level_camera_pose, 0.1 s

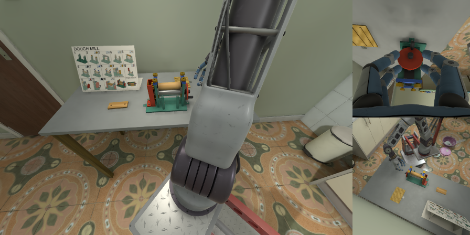R 130 329 578, -49 87 -4, 17 5 -98, 46, tips 19 -31 147, 18 30 147, -18 30 147, -18 -30 147. Base. Head -51 47. Camera 480, 0 73 68, 100 0 0
R533582395451587496517505402046t500500500i500500500m500500500r500500500 B500500500 E500500

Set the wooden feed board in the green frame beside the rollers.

R533568395455589497526510404065t500490500i500511500m500512500r500489500 E501500
